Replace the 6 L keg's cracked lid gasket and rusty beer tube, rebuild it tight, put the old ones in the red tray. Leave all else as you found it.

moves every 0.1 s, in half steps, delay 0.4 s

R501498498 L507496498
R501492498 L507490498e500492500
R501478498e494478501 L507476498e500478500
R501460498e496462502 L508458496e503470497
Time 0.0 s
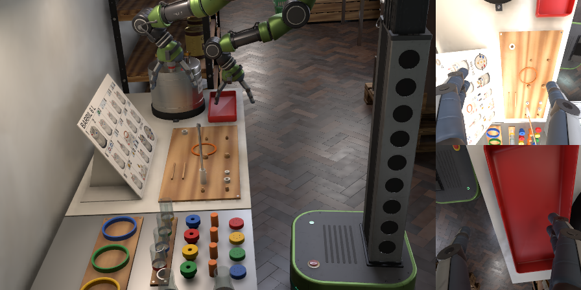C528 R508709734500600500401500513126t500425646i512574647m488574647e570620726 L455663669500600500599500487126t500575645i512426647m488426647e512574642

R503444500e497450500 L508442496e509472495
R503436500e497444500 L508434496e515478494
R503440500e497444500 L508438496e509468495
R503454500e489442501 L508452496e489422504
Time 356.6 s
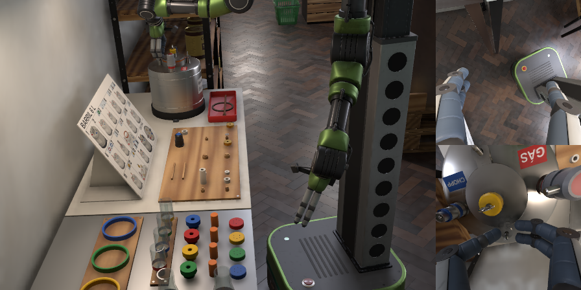C528 R437661743501600505482505402020t500481630i512518630m488517631e518599709 L556717555474594522535488593126t500575645i512426647m488426647e589614590

hold
R503500500
hold
hold
hold
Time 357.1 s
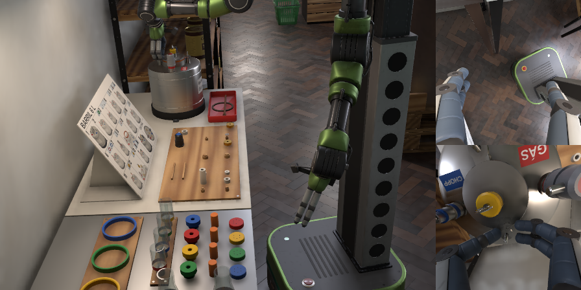C528 R436663743501600505482505402019t500481629i512518630m488517631e518599709 L556717555474594522535488593126t500575645i512426647m488426647e589614590

hold
R503502500
hold
hold
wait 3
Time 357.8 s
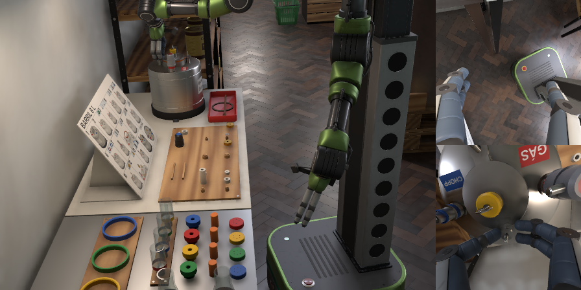C528 R436663743501600505482505402019t500481629i512518630m488517631e518599709 L556717555474594522535488593126t500575645i512426647m488426647e589614590

Rt500502501i500498501m500497500
Rt500505500i500495500m500495500
Rm500495500
Rt500505500i500495500m500495500
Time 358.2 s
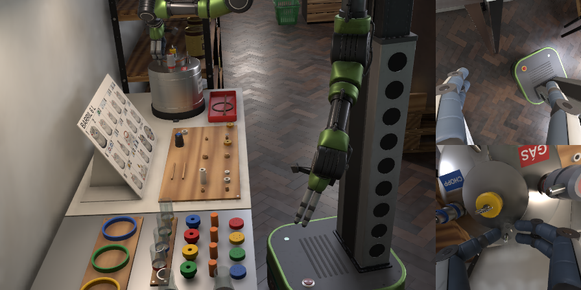C528 R436663743501600505482506402019t500481629i512518630m488517631e518599709 L556717555474594522535488593126t500575645i512426647m488426647e589614590

Rt500502500i500495500m500495500
Rt500499500i500495500m500495500
R503502497i500495500m500495500
Ri500495501m500495500
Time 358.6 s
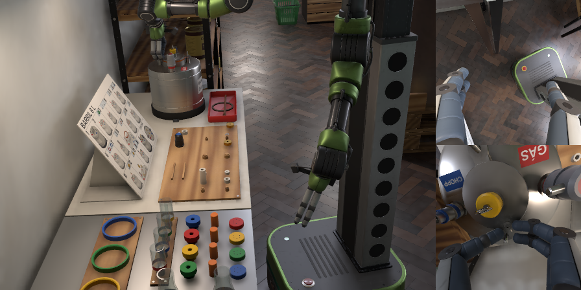C528 R437663743501600505482506402010t500485629i512513630m488513631e518599709 L556717555474594522535488593126t500575645i512426647m488426647e589614590

Ri500495501m500496500
R503502500t500502499i500500499m500499499
Rt500505498i500499498m500498498
hold
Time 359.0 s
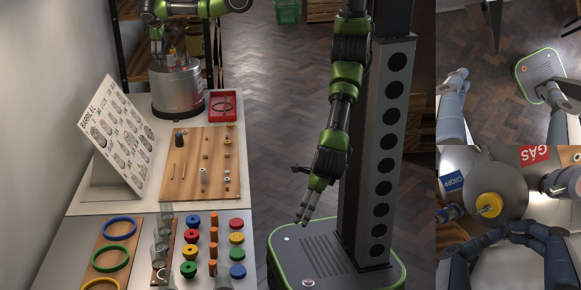C528 R437663743501600505482505402006t500484629i512507630m488507631e518599709 L556717555474594522535488593126t500575645i512426647m488426647e589614590

hold
hold
R503496500
R502490501
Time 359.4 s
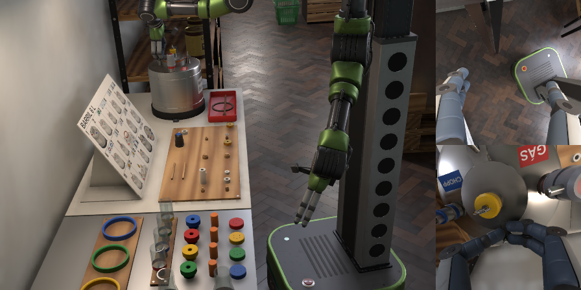C528 R437663743501600505482505402000t500488627i512505629m488505629e518599709 L556717555474594522535488593126t500575645i512426647m488426647e589614590

R502484501
R502478501t500501500i500499500m500499500
R503474500
R503480500
hold
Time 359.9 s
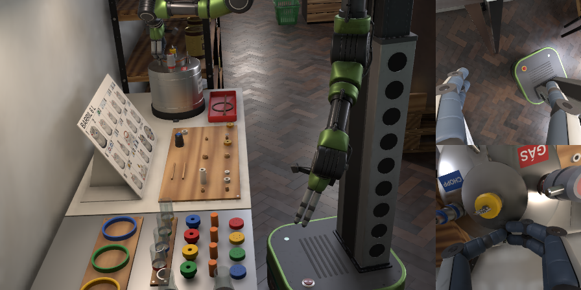C528 R437662743501600505482505402000t500489627i512505629m488504629e518599709 L556717555474594522535488593126t500575645i512426647m488426647e589614590

R503494500m500499500
Ri500499500m500499500
Rt500501500
Ri500500501
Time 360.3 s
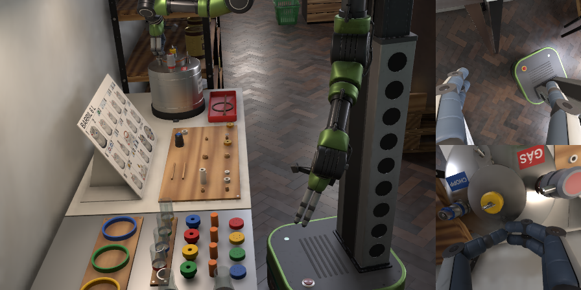C528 R437659743501600505482505402000t500490627i512504629m488504629e518600709 L556717555474594522535488593126t500575645i512426647m488426647e589614590

Rt500497501i500504501m500504501
R503494500t500493502i500511501m500511501
R503490500t500491502i500513501m500514501
R503486500i500511501
R503488500t500496501
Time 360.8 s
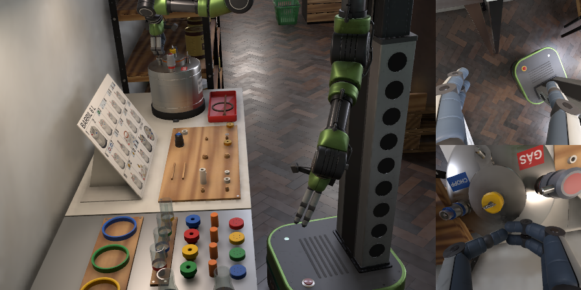C528 R437659743501600505482505402000t500490627i512504629m488504629e518600709 L556717555474594522535488593126t500575645i512426647m488426647e589614590

hold
hold
hold
hold
